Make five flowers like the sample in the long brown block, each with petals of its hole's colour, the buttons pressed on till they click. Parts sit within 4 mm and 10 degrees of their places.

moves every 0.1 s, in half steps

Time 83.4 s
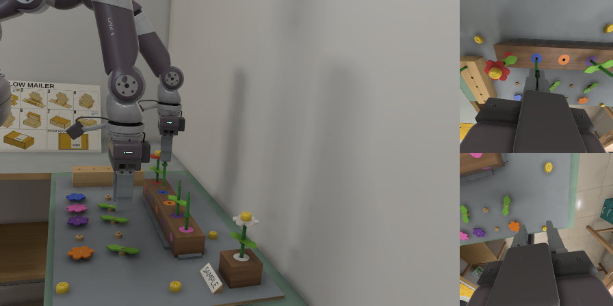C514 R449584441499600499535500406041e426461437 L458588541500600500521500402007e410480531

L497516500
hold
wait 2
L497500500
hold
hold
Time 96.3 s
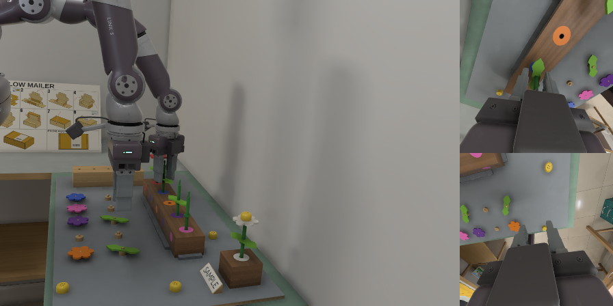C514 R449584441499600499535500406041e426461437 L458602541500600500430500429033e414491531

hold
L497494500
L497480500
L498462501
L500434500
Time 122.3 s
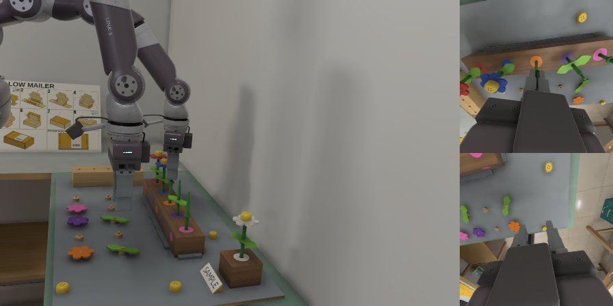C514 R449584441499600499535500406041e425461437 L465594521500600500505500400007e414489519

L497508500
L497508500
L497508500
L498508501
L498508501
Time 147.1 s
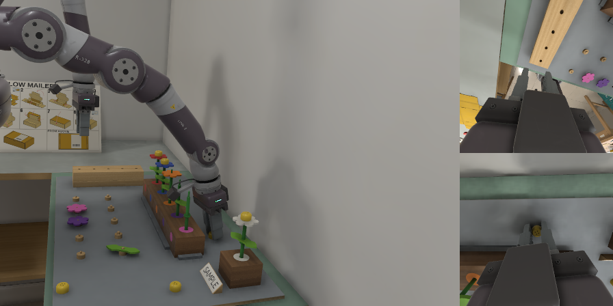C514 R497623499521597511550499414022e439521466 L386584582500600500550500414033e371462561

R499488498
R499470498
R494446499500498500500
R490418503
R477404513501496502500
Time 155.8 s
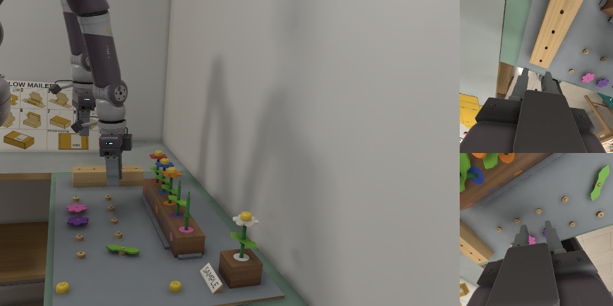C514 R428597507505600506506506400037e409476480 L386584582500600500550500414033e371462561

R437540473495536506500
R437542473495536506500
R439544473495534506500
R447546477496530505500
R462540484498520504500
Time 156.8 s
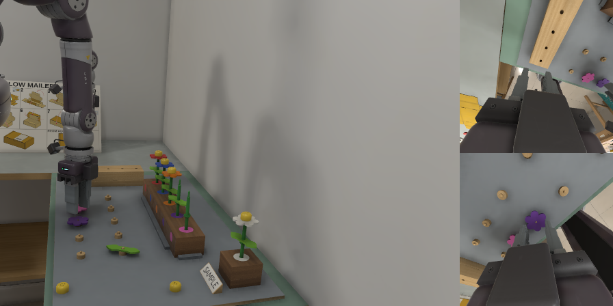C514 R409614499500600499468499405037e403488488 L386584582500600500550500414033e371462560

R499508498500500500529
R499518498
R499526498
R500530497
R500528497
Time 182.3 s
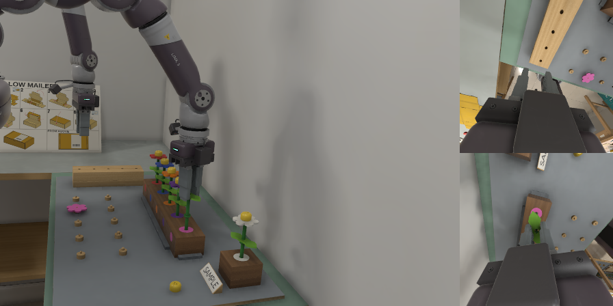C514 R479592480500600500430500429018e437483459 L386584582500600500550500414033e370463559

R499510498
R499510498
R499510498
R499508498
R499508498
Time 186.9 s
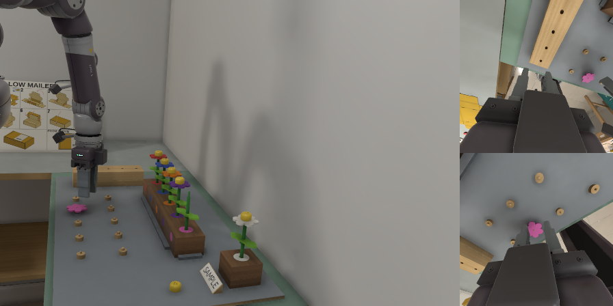C514 R408610516500600498492498400033e398488493 L386584582500600500550500414033e370463559

R456522521503490500500
R476512511501494502500
hold
hold
hold
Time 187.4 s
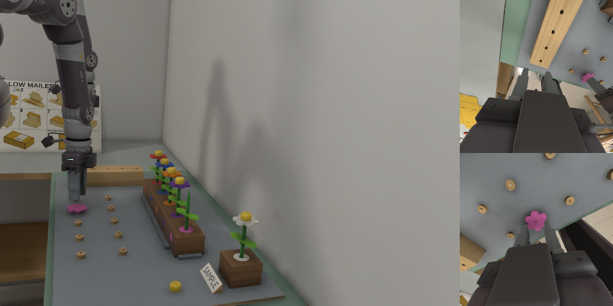C514 R402614519500600499497499400033e394491496 L386584582500600500550500414033e370463559

hold
R498508497500500500532
R498518497
R499526498
R499530498503498500500
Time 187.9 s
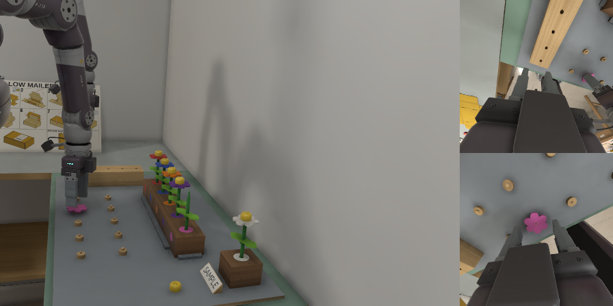C514 R402617519500600499497499400065e395495497 L386584582500600500550500414033e370463559

R500528497
R500522497
R498510497
hold
hold
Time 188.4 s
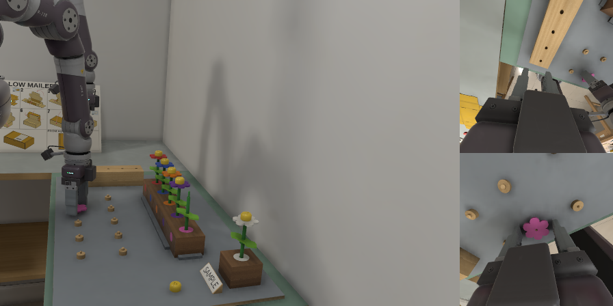C514 R402622519500600500498500400065e395499498 L386584582500600500550500414033e370463559

hold
R499500498500500500460
R499500498500500500460
R500498497500500500460
R500498497500500500490
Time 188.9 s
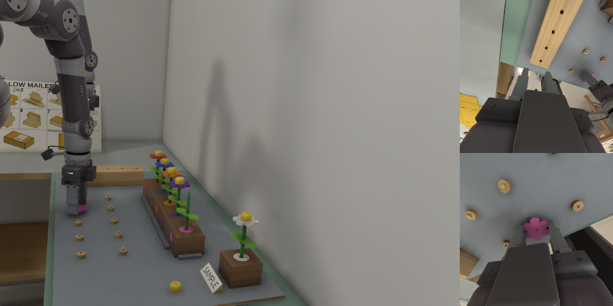C514 R402622519500600500498500400048e395499498 L386584582500600500550500414033e370463559

R500488497500500500490
R500470497500500500490
R517450489500502500500
R542434476
R563430464500504500500
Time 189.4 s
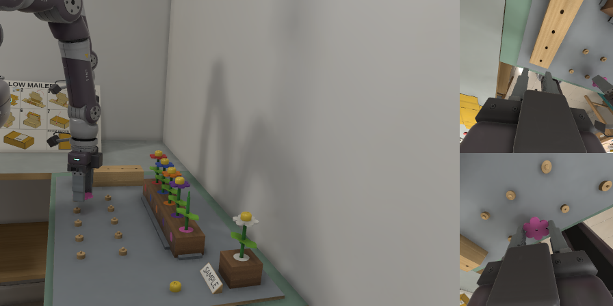C514 R408610516499600500497500400048e398490494 L386584582500600500550500414033e370463559

R576438457
R583444454499504498500
R588448453499506498500
R589452452497506500500
R588458450497504500500
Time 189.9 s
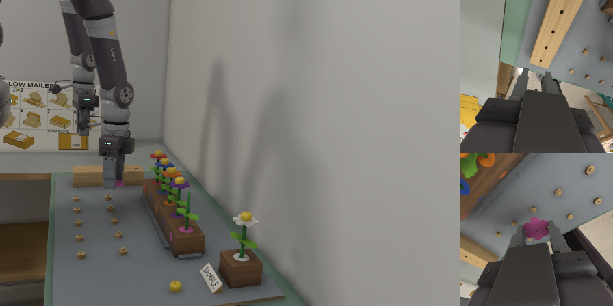C514 R432596504499600500492500400048e412477481 L386584582500600500550500414033e370463559

R591460451499504498500
R591464451499506498500
R592464449499506498500
R592468449499506498500
R595472450
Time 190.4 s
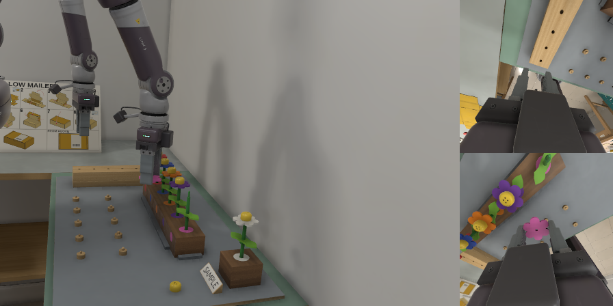C514 R457587491499600500487500401048e424473468 L386584582500600500550500414033e370463559

R597476449499504498500
R591482451499506498500
R580490456
R560500467502504499500
R534510479
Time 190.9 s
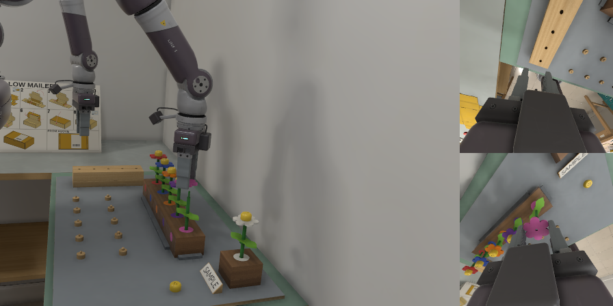C514 R478585481499600500483500401048e434477459 L386584582500600500550500414033e370463559

R516510488
R504504495499500498500
hold
hold
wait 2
R499500498
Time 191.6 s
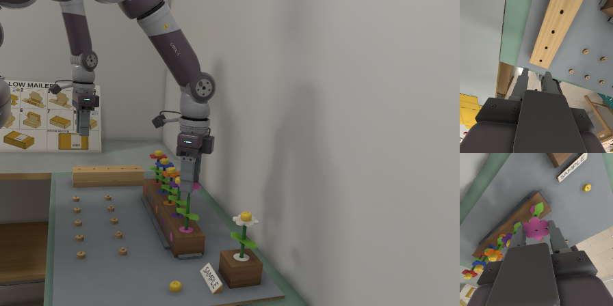C514 R479586480499600500483499401048e435479459 L386584582500600500550500414033e370463559

R500502500
R500504500
R497506500
R496508498
R498510497
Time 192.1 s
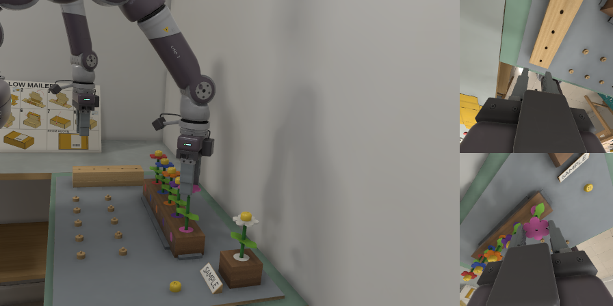C514 R479588480499600500483499401048e436480459 L386584582500600500550500414033e370463559

R500508497
R499508498
R499508498
R499508498
R498508497
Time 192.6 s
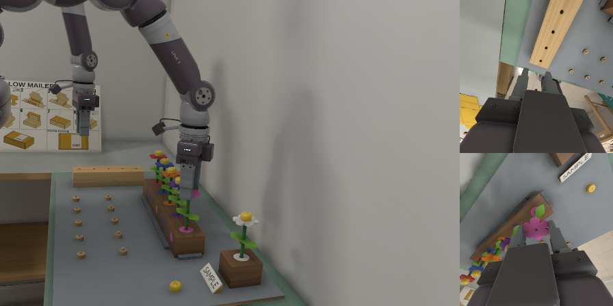C514 R479590480499600500483499401048e437482459 L386584582500600500550500414033e370463559

R498508497
hold
R499500498
hold
hold
R499498498500500500515
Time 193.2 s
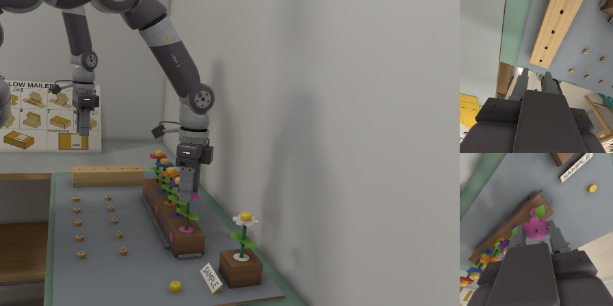C514 R479592480499600500483499401048e437483459 L386584582500600500550500414033e370463559

hold
hold
hold
R499490498
R498476497
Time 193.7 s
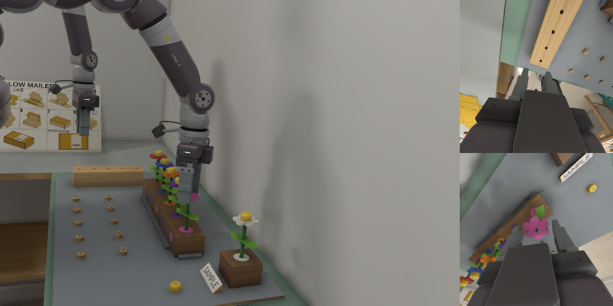C514 R479591480499600499483499401063e437483459 L386584582500600500550500414033e370463559

R499462488500498500500
R499450473500496500500
R497462450500492500500
R496490422500488500500
R498518408500486500500
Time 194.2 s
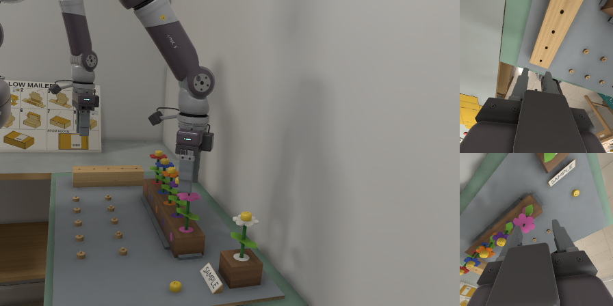C514 R478583470500600500490500401063e435474452 L386584582500600500550500414033e370463559

R499536410500486500500
R500546414498486501500
R498552418498486501500
R497558424499488498500
R496566430499488498500
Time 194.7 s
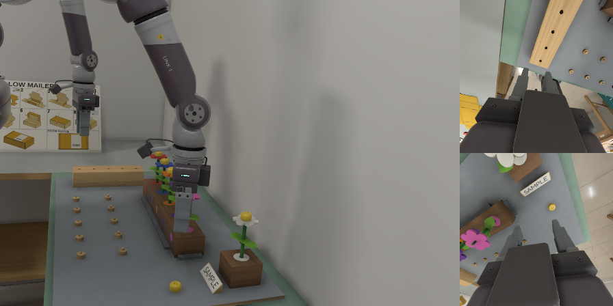C514 R478596447499600500503500400063e441481440 L386584582500600500550500414033e370463559

R497570440500490500500
R498570451499492498500
R498558468
R499540486499498498500
R498522497
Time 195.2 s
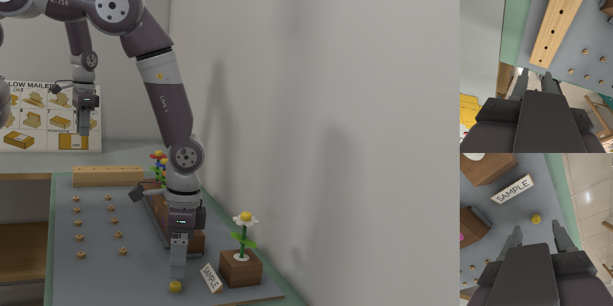C514 R478613436499600500509500400063e446494434 L386584582500600500550500414033e370463559

R497508500
hold
hold
R499508498500500500476
R499520498
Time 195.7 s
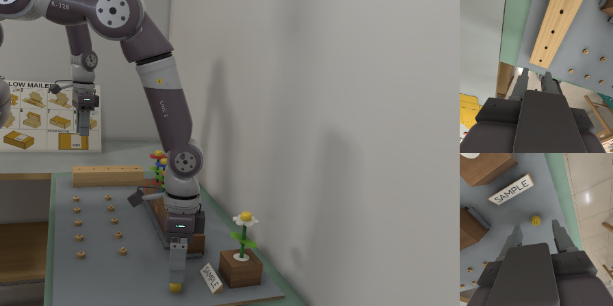C514 R478615436499600500509500400058e446496434 L386584582500600500550500414033e370463559

R497530500
R498534501
R500530500
R499522498
R497512500
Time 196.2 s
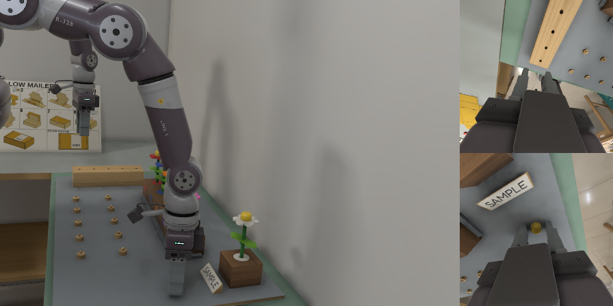C514 R478623436499600499509500400039e447504434 L386584582500600500550500414033e370463559

hold
hold
R499498498500500500461
hold
hold
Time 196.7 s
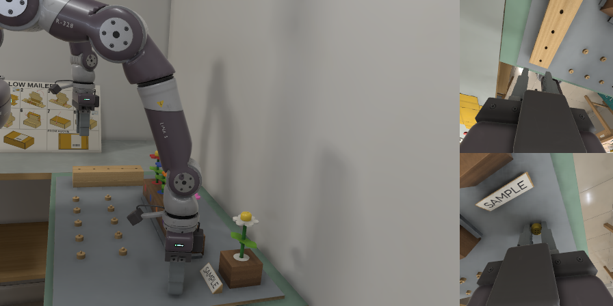C514 R478624436499600499509500400022e448504434 L386584582500600500550500414033e370463559

hold
R497496500
R497484500
R498466501
R499440508500498500500
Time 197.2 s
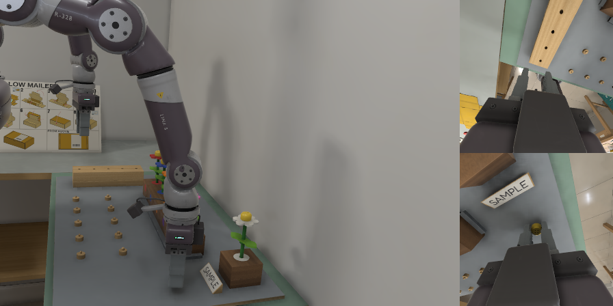C514 R478619437500600499509500400022e447500434 L386584582500600500550500414033e370463559

R499420521500494500500
R498414537501490502500
R498418550501488502500
R500426563501484502500
R502434572501482502500
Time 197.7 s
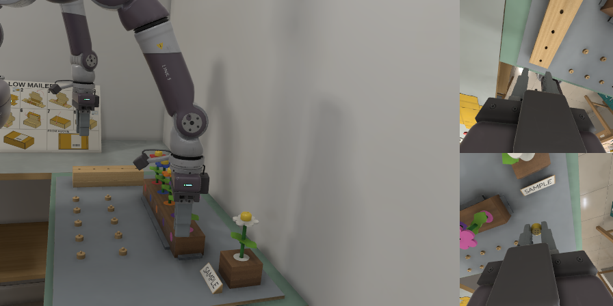C514 R478597450500600500521500402022e441483441 L386584582500600500550500414033e370463559

R501442577500482500500
R500446583500480500500
R499456584501480502500
R499464584501480502500
R499476574503482500500
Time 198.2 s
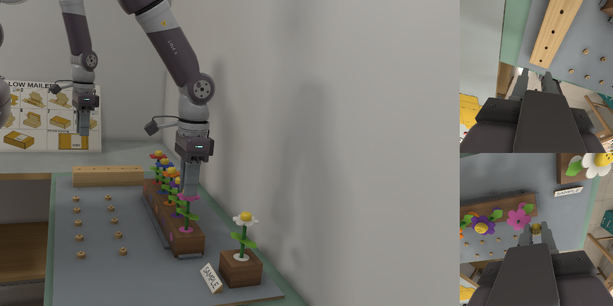C514 R479585472499600499539499408022e436477453 L386584582500600500550500414033e370463559

R499486558502484499500
R501496537500490500500
R500504520500494500500
R498504507
hold
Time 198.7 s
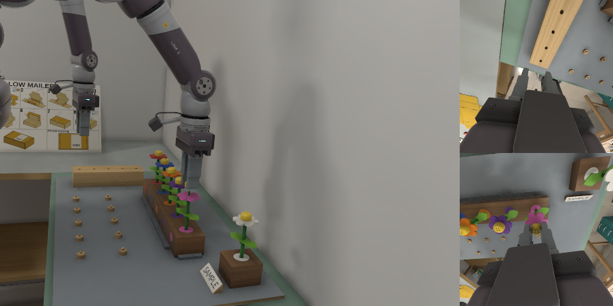C514 R479585480500600499545499411022e435479459 L386584582500600500550500414033e370463559

hold
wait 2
R500500497
R500502497
R499504498
R499506498
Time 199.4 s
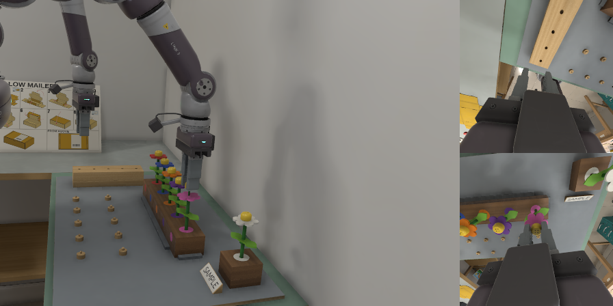C514 R479586480500600499545499411022e435479459 L386584582500600500550500414033e370463559

R498508497
R498508497
R499506498
R499506498
R498506497
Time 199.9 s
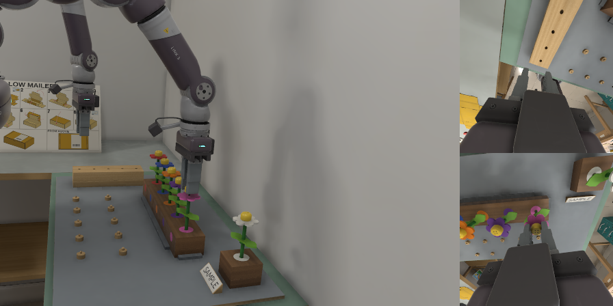C514 R479588480500600499545499411022e436481459 L386584582500600500550500414033e370463559

R498508497
hold
R499502498
hold
R499498498
hold
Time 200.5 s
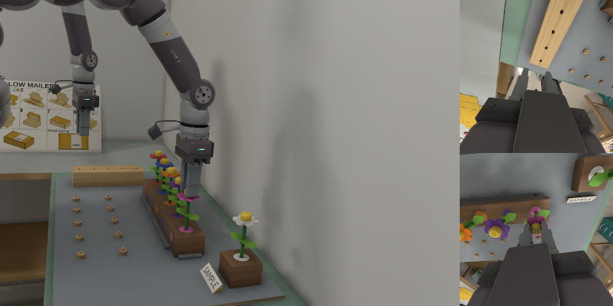C514 R479590480500600499545499411022e436482459 L386584582500600500550500414033e370463559

R498502497
R498510497
R495518496
R494524495
R494528495
R495530494
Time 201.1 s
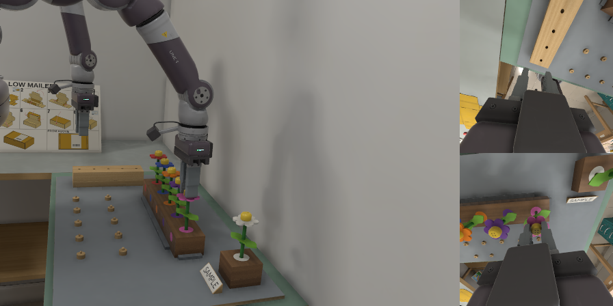C514 R479590480501600500545499411022e436483459 L385584582500600500550500414033e370463559

R495530494
hold
R495522494
R496510495
R499502496
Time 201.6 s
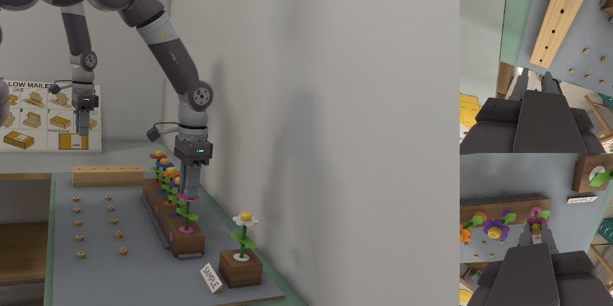C514 R479590480500600499545499411022e436483459 L386584582500600500550500414033e370463559

R500496497
R499494498
hold
hold
hold
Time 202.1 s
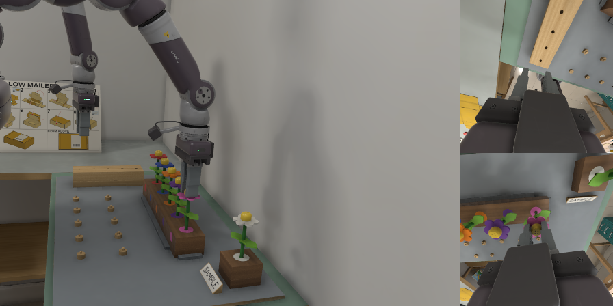C514 R479590480500600499545499411022e436482459 L386584582500600500550500414033e370463559

hold
R499498498500500500518
hold
hold
hold
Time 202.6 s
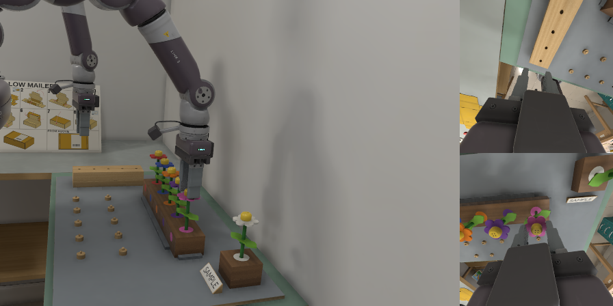C514 R479590480500600499545499411040e436482459 L386584582500600500550500414033e370463559

hold
R498488497
R498470497
R480450487
R452436474
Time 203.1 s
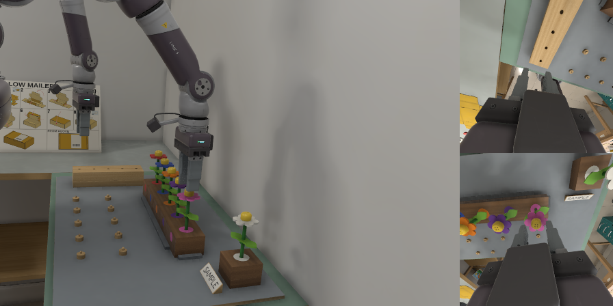C514 R477584479500600499545499411040e434476458 L386584582500600500550500414033e370463559

R429436464
R414446457
R412462454
R416476456500500503500e460446478 Le500500500
R432488464
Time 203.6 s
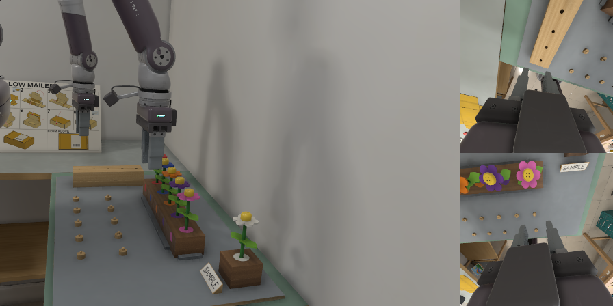C514 R456571469500600500545500411040e420457451 L386584582500600500550500414033e370463559

R457502477
R477508487
R491504494
hold
hold
